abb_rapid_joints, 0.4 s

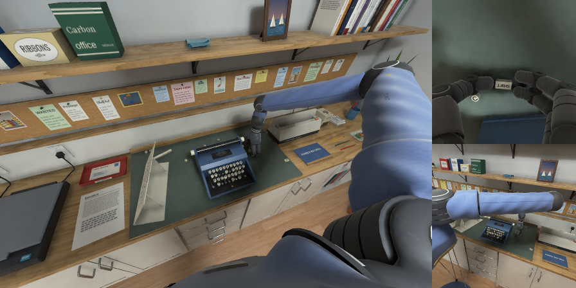R joints 96 58 -124 97 -60 0 -43, 715 -500 27, 0 1 -100, -99 15 0, 34, tips 0 -29 159, 15 27 160, -15 27 160. Torso joints 784. Base. Head -20 45. Camera 133 -36 802, 66 -24 -71, -34 -94 0
MoveAbsJ [95.8,58.0,-124.4,96.6,-60.1,-0.5,-43.4], vmax, fine, tool0;
g_MoveTo 33.9;
Set_thumb [0.0,-29.0,158.6];
Set_index [15.2,27.3,160.0];
Set_middle [-15.2,27.4,159.9];
Set_torso [784.2];
Set_base [0.0,0.0,0.0];
Set_head [-19.9,45.0];

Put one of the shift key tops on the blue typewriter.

g_MoveTo 20.3;
Set_thumb [0.0,-22.3,158.6];
Set_index [15.2,19.8,160.0];
Set_middle [-15.2,20.0,159.9];
Set_base [0.1,0.0,0.0];
Set_head [-19.9,44.9];
